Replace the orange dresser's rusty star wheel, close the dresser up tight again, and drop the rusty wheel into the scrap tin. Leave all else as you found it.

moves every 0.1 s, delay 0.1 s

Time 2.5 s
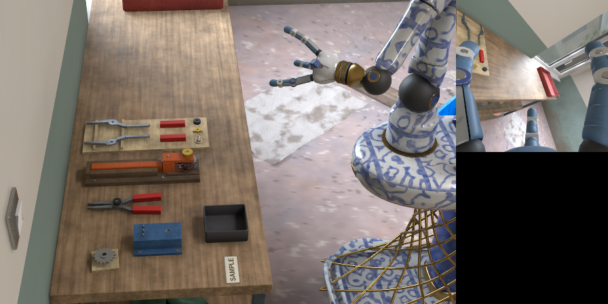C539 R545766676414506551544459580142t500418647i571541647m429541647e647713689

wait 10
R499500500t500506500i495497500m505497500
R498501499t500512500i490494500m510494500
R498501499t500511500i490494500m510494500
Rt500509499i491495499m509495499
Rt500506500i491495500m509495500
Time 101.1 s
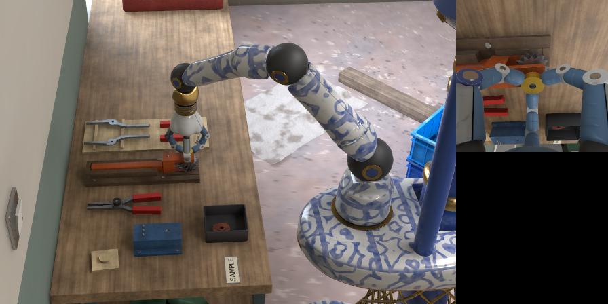C539 R478831656500600500587500451026t500480631i518511632m481511632e539734614

R500500500500488500500t500498499i501502499m498501499e497502496
R500500500500474500500t500497500i502502500
R500500500500461500500t500497500i503502500m497502500
R500500501500452500500t500497500i502501500m498501500
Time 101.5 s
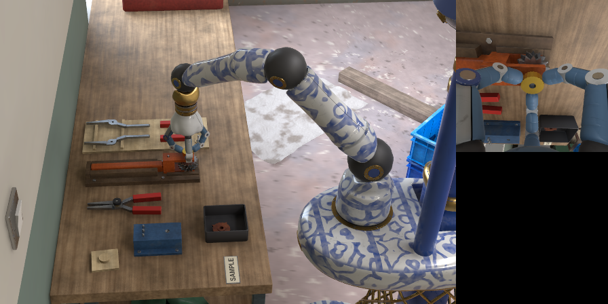C539 R478831656500600500597500476031t500477631i520513631m479512631e539734614

R501500500500448500500t500497501i502500501m498501501
R500500499500447500500
R500500500499447501500i502500501
R500499501499447501500t500499501
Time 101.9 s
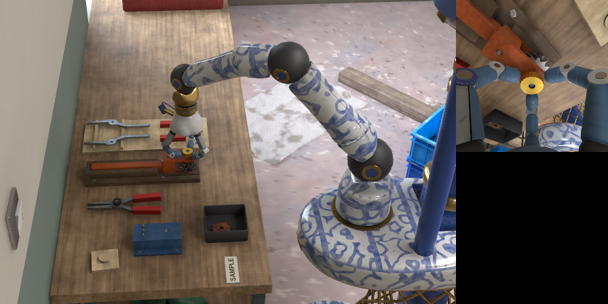C539 R478831655501600500585499552036t500474632i522514632m477513632e541732619

R500499500500447500500
R500500500500447500500
R500500500499447500500
R500500500499447501500
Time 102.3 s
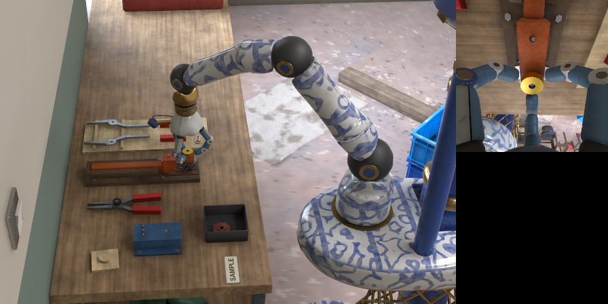C539 R478831656500600500521500598038t500473633i523514632m477513632e543732624

R500500500499447501500
R500500500499447500500
R500500500500447500500
R500500500500447501500
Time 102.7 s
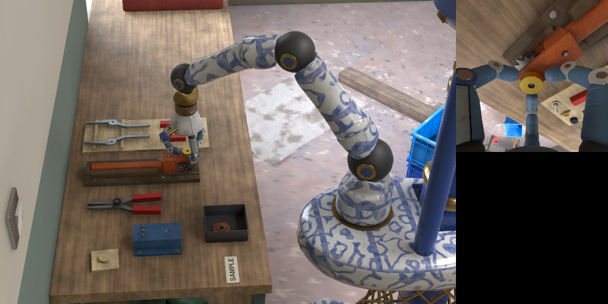C539 R478831656500600500444500583038t500473633i523514632m477513632e545731628

R500500499499447501500
R500500500499447500500
R500500500500447500500
R500500500500447500500
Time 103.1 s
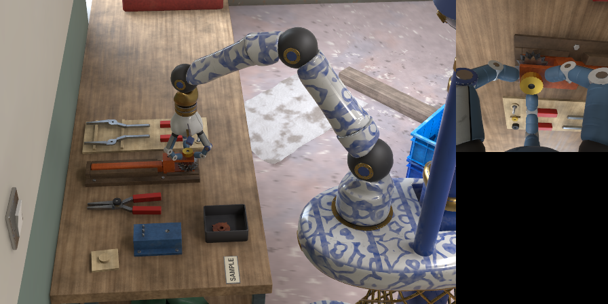C539 R478831656500600500401500517038t500473633i523514632m477513632e547732633

R500500500499447500500e505502515
R500500500499447500500
R500500500499447501500
R500500499500447501500
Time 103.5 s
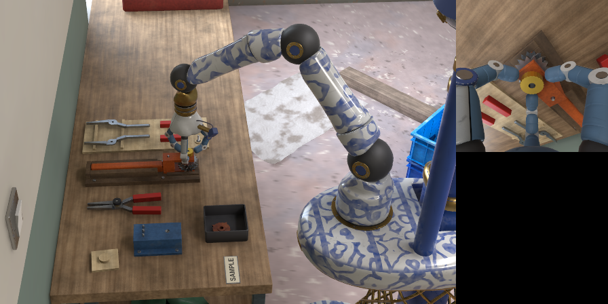C539 R478831656500600500420500440038t500473633i523514632m477513632e549733639

R500500500500447500500
R500500500500447500500
R500500500499447501500
R500499500499446500500
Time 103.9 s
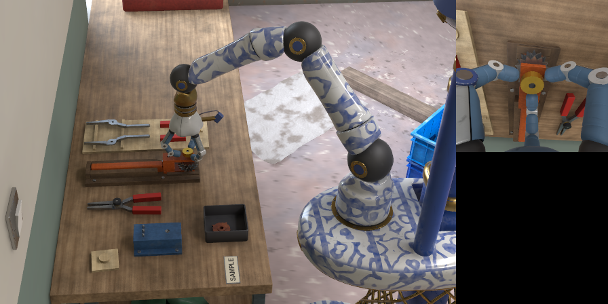C539 R478832655500600500488500401038t500473633i523514632m477513632e551734644

R500500500500447500500
R500500500500447501500
R500500499499447501500e506509520
R500500500499447500500
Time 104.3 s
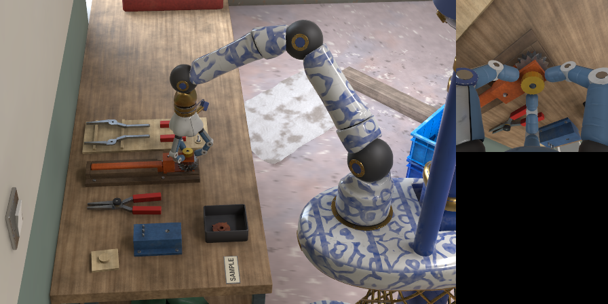C539 R478831655500600500564500423038t500473633i523514632m477513632e553737651

R500500501499450500500t500506500i496497500m504498500
R500500500500456500500
R500500500500469501500m504498500
R500500500500486500500t500503500i496498500m504498500
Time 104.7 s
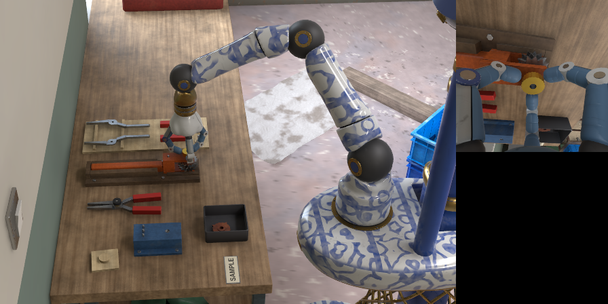C539 R478831656500600500599500483030t500478633i520511632m480512632e554740656

R501500500500497500500t500502500i496498500m502499500
R500500500t500503500i500501500m499500500
Rt500501498i497498498m504498498
Rt500506495i490494493m511494493
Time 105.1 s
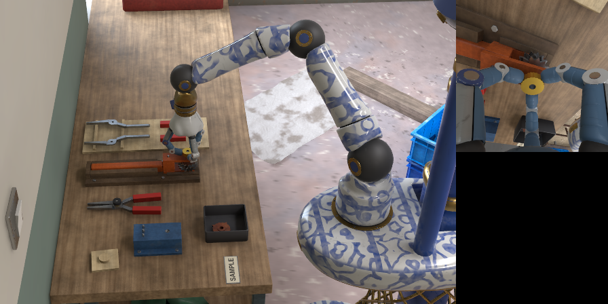C539 R478832656500600500599500490027t500480633i519511633m481511633e554740656

Rt500510493i484490489m517491489
Rt500511493i483490488m518490488
Rm517491488
hold
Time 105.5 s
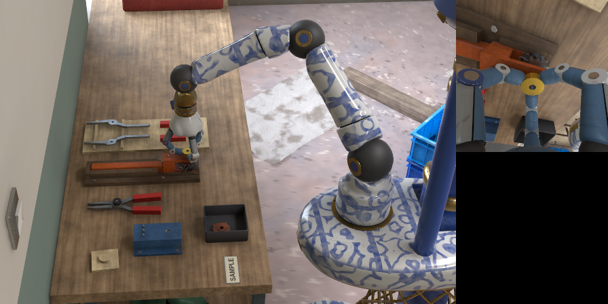C539 R478832656500600500599500489023t500481631i517510631m483509632e554740656

R500499500500508500500
R500499500500524500500
R500499500500538500500
R500499500500547500500
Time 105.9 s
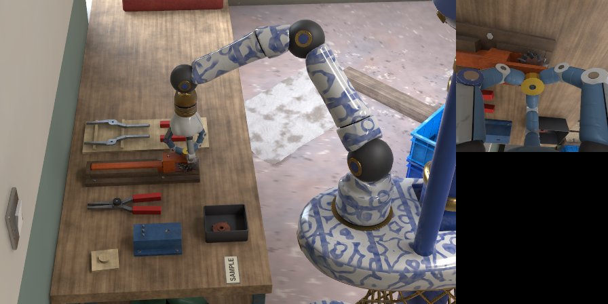C539 R478832656500600500591500458023t500481631i518509631m483510632e553738653

R500499500501552499500
R500499500501553499500
R500499500500553500500
R500499500500553500500
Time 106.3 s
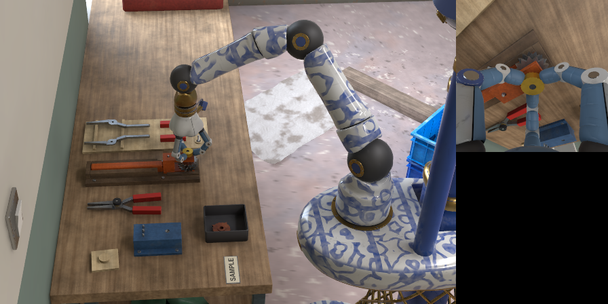C539 R478832656500600500533500406023t500481631i518509631m484510631e552735647

R500499500501553499500e497496489
R500499500501553499500
R500499500500553500500i482493489m515490489
R500498500500553500500
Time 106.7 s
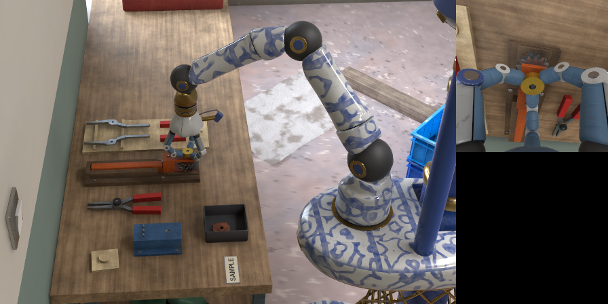C539 R478832656500600500455500411023t500481631i518509632m484510631e550733642

R500499500500553499500
R500499500500553499500
R500498500501553499500
R500499500501554499500
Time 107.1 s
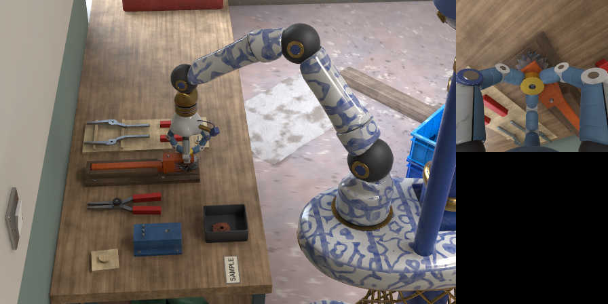C539 R478832656500600500404500471023t500481632i518509632m483510631e548732637

R500499500501553500500
R500498500500553500500
R499499500500553500500
R499499500501553499500
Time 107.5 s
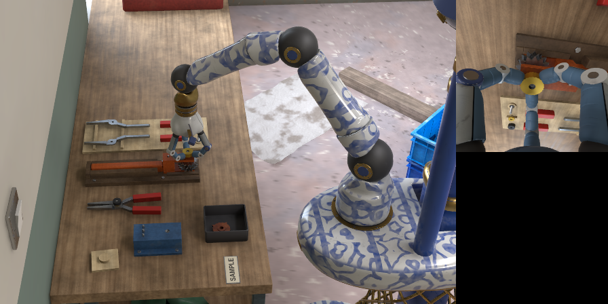C539 R478832656500600500413500549023t500480632i518509632m483509631e546732631

R500498500501553499500
R500498500500553500500e498499492
R500499500500553500500
R500499500501553499500
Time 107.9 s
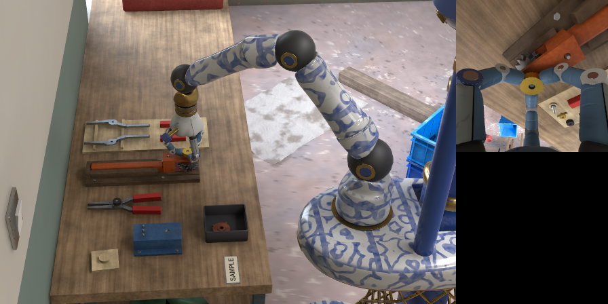C539 R478832656500600499475501597023t500480632i517509632m483509632e544731627

R500498500501553499500
R500498500500553500500
R500499500500553500500
R500499500501553499500
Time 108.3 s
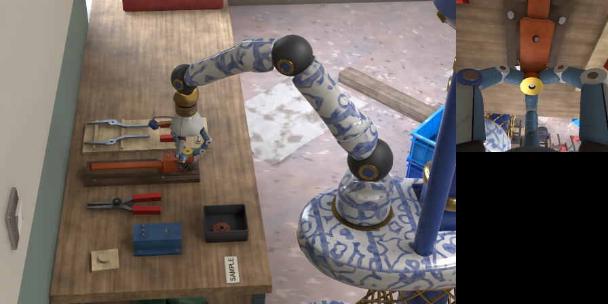C539 R478832656500600499553501585023t500480632i517509632m483509632e542732622

R500498500501553499500
R500498501500553500500
R500498501500553500500
R500498500501553499500
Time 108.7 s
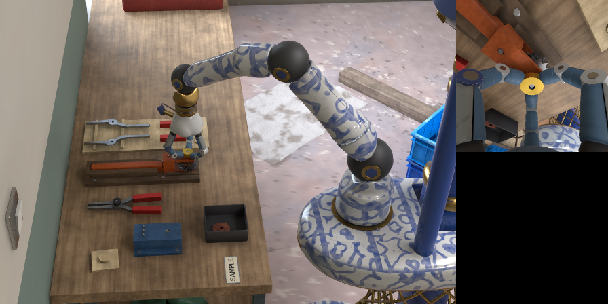C539 R478832656500600499598500520023t500481632i517509632m483509632e540733617

R500498500501550499500e496503491
R500498500500543500500
R500498500500533500500t500506497i490496494m509494494
R500498500500519499500t500501500i499499500m501499500
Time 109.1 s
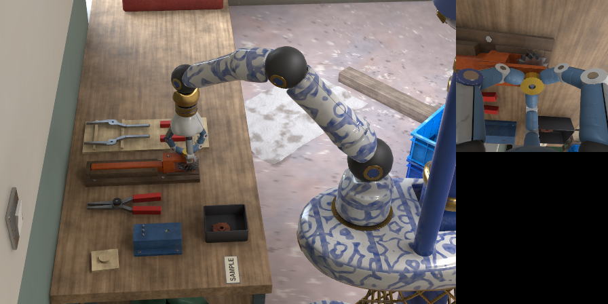C539 R478832656500600500590500457023t500481632i517509632m483509632e538734613

R500498500500508500500t500499500i501500500m499500500e497502494
R500499500500500500500t500498499i501500499m499500499
R500499500500490500500t500498499i501501499m499500499
R500500500500475500500t500497499i501501499m498501499
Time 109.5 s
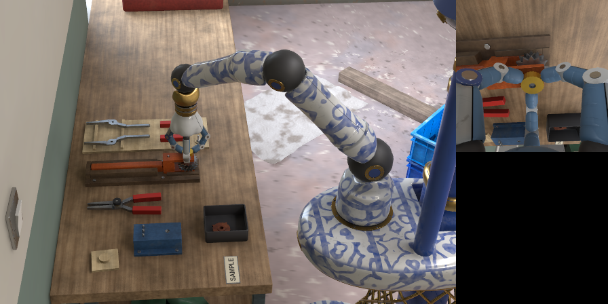C539 R478832656500600500590500456028t500478632i520510632m481510632e538735612

R500500500500462500500t500495501i504503500m495503500
R501500500500453500500t500496501i504503500m495504500
R501499500500448501500i503502500m497502500
R500499500499447501500t500499500i501501500
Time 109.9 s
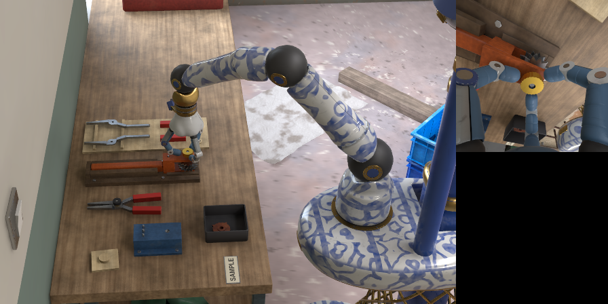C539 R478831656500600500598500522038t500474632i524513632m476513632e540733616

R500500500499447500500
R500500500500447500500
R500499500500447501500
R500500500499447501500
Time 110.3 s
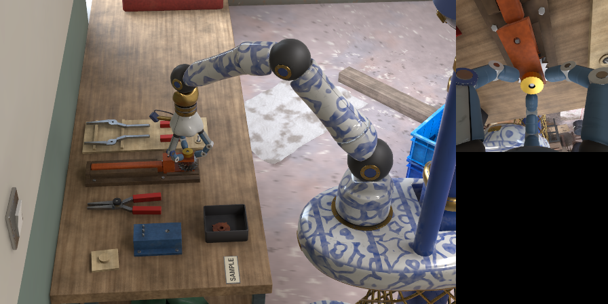C539 R478831656500600500551500586038t500473632i524513632m476513632e542732621

R500500500499447500500
R500500501500447500500
R501500500500447501500
R501500500499447501500
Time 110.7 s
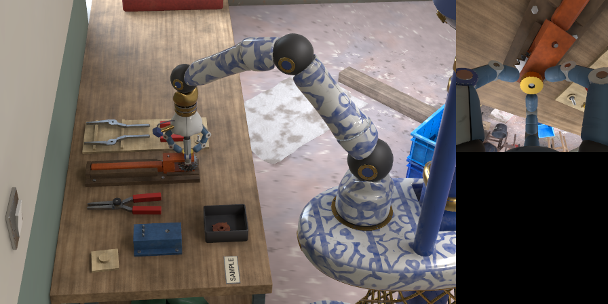C539 R478832656500600500473500596038t500473632i524513632m476513632e544731626

R500499500499447500500
R499499500500447500500
R500500500500448500500
R501500500499448500500
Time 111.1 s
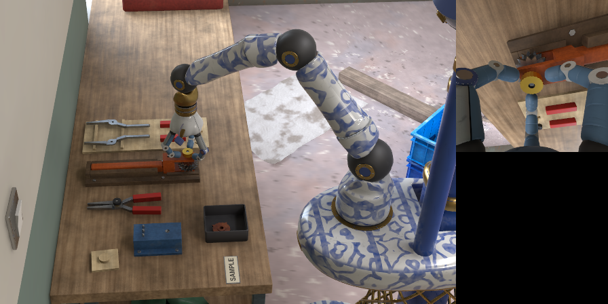C539 R478831656500600500412500548038t500473632i524513632m476513632e546731630

R500500500499447501500
R500500501500447501500
R500500500500447500500
R500500500499447500500
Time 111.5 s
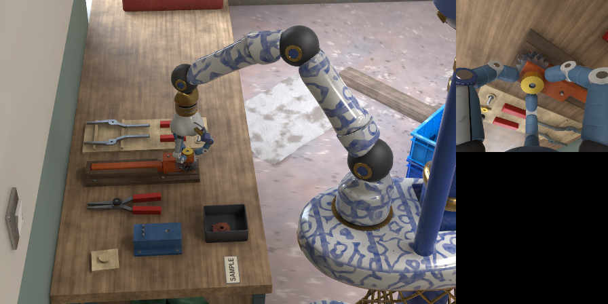C539 R478832656500600500405500469038t500473632i524513632m476513632e548732635

R500500500499447500500
R501500500500447500500
R500499500500447501500
R500499500499447501500
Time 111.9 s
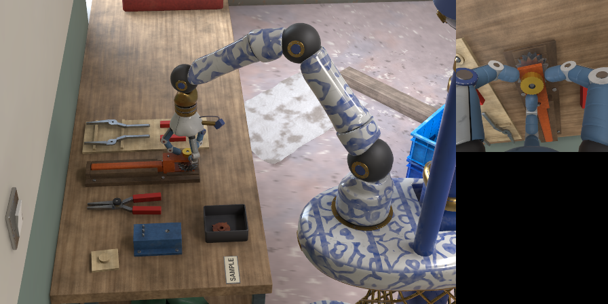C539 R478831656500600500457500410038t500473632i524513632m476513632e549733640

R500500500499447500500
R500500500500447500500
R500500500500448501500e505505516
R501500500499448501500
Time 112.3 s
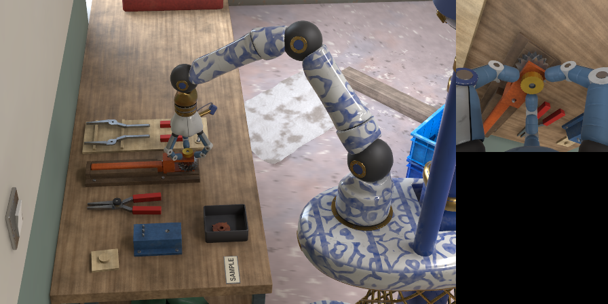C539 R478831656500600500535500406038t500473632i524513632m476513632e551734646

R501500500499447500500
R500500500500447500500e504508517
R500500500500450501500t500505500i496498500m504498500
R500500500499455501500i492495500m509496500
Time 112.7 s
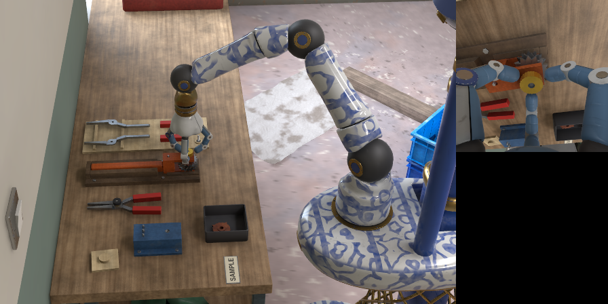C539 R478831656500600500591500459037t500474632i523513632m477513632e554738653

R500500500499467500500t500505500i496498500m504498500
R500499500500484500500t500503500i496498500m504498500
Rt500500499i498499499m502499499
R500500500t500504496i491495494m510495494
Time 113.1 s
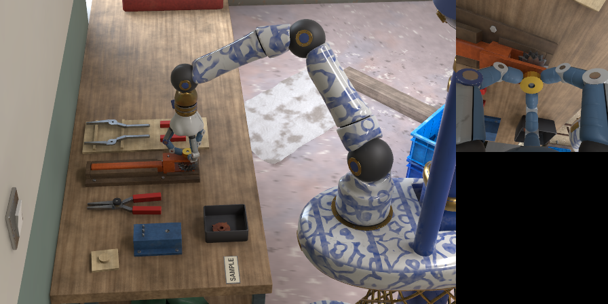C539 R478831656500600500599500489027t500478633i518511633m481510633e554739655

Rt500507495i487493491m513493491
R500500500500508500500t500511494i484491489m516491489
R500499500500524500500t500511493i483490487m517490487
R500499500500539500500t500510494i484491488m517491488
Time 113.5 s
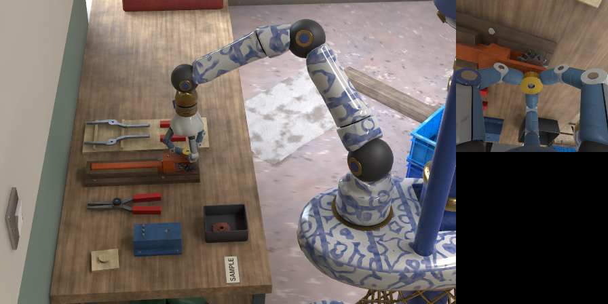C539 R478832656500600500596500472024t500479631i517510631m483509632e554738654

R500499500501547499500t500511493i483490487m518490487
R500499500501551499500t500513492i481488485m520489484
R500499500500552500500t500515491i479487483m522488482
R500499500500552500500t500516490i478486481m523487481
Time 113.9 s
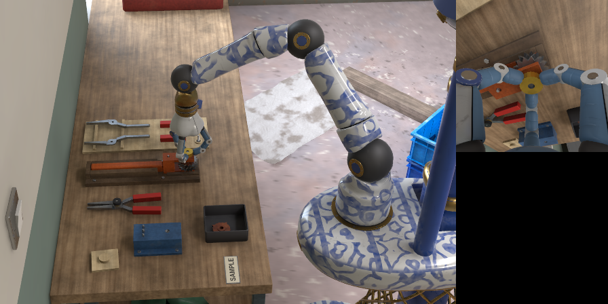C539 R478832656500600500551500414024t500479631i516510631m482509631e552735648

R499499500501551499500
R499499501501551499500i479486481m524488480
R500499501500552500500
R500499501500552500500
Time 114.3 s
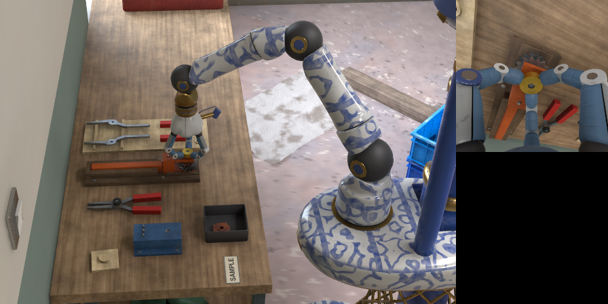C539 R478832655500600500476500403024t500480631i516510632m482509632e550733642

R500499501500552499500
R500499501500552499500t500515490m523488481
R500499501500551499500i480486482e497499492
R500499501500551499500
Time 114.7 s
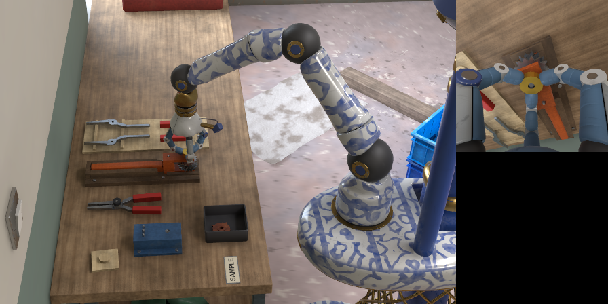C539 R478832655500600500414500449024t500479631i516510632m482509632e548732637

R501499501501552500500
R501500501501552500500t500514490m522489482
R501500501500551499500
R501499501500551499500
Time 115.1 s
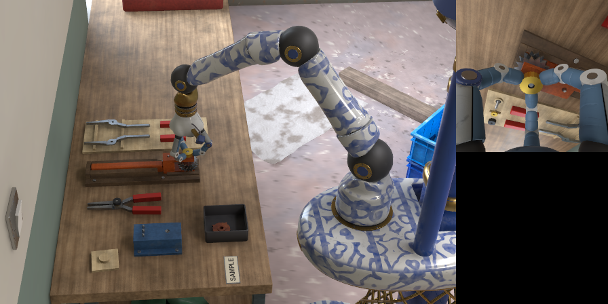C539 R478832656500600500403500524024t500479631i516510632m483509632e546732632

R501499500500552499500
R501500500500552500500
R501500500501552500500
R501500500501551499500t500514491i481487483m522489483
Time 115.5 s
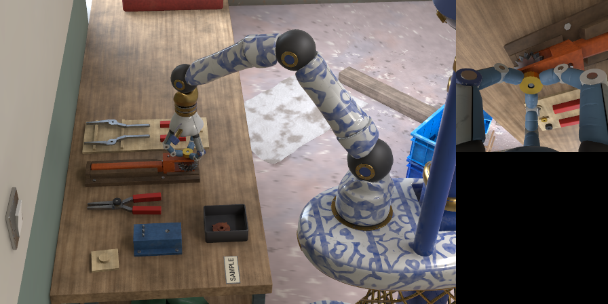C539 R478832656500600500449500586024t500479631i516510632m483509632e545731627

R501500500500551499500
R501500500500552499500
R501500500500552499500
R500500499500548500500
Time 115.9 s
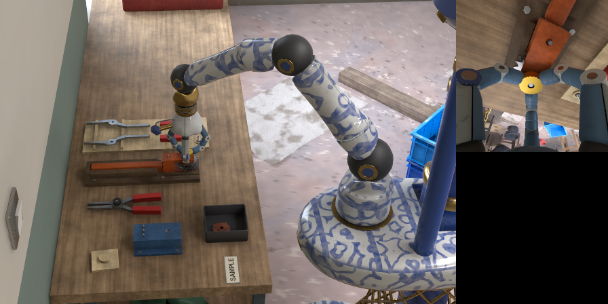C539 R478832656500600500525500597024t500479631i516510632m483509632e542732623

R500500499501540500500e498500494
R500500499501531499500
R500500500500522499500
R500500500500517500500
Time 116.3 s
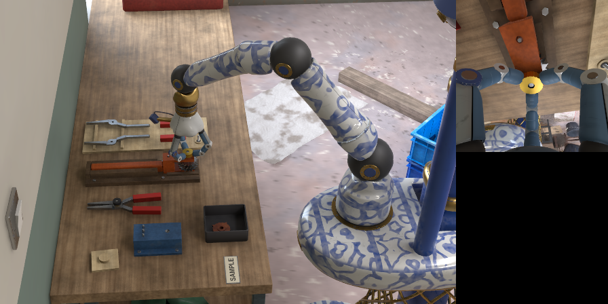C539 R478832656500600500568500574024t500479631i517509632m484510632e541732620

R499500500500515500500
R499500500500515500500
R499500500500515500500
R499500500500515500500
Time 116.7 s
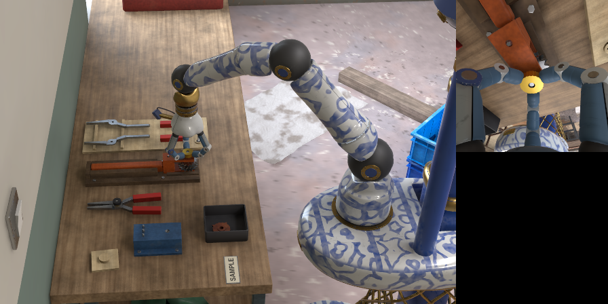C539 R479832656500600500582500557024t500479632i519508632m485512632e541732619

R499500500500515500500i477489482m519486482
R499500501500513500500
R499500501500509500500i476491482m517484482
R499500501500506500500
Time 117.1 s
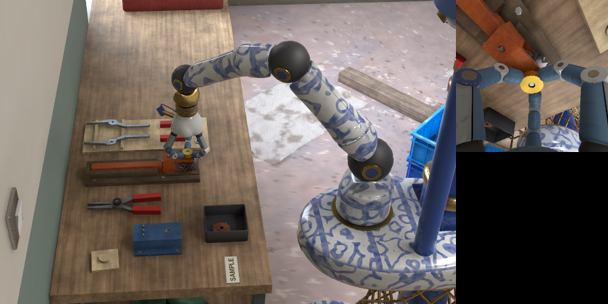C539 R479832655500600500591500541025t500479632i520506632m486513632e540733617

R499500501499504500500
R499500500499504500500i475493482m516481482
R499500500500505500500
R499500500500507500500i475495482m516480482
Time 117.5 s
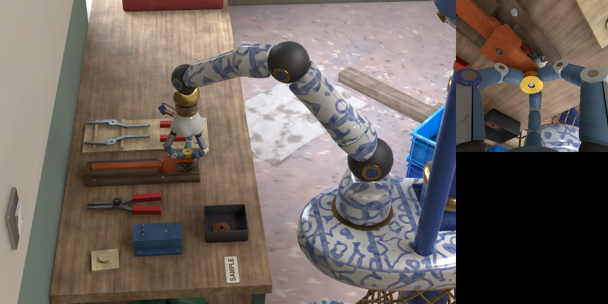C539 R479832656500600500594500534025t500479632i520505631m486514632e540733617

R499500500500510500500
R499500500500511500500i475496483m515479482
R499500500500509500500
R499500500500506500500i474497483
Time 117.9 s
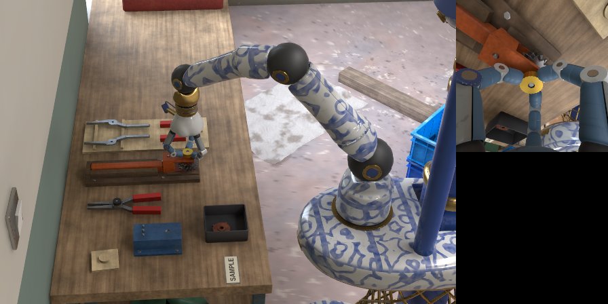C539 R479832656500600500598500521025t500479632i520505631m486514632e540733616

R499500500500505500500
R499500500500505500500i474498484m514478482
R499500500500505500500
R499500500500505500500i474499484m514477482
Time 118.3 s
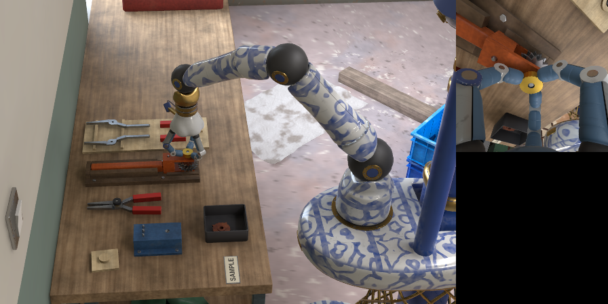C539 R479832656500600499599500514024t500479631i519506631m486514632e539733616

R499499500501505500500
R499499500501505500500
R499500500500505500500i476498484m513476481
R499500501500505500500
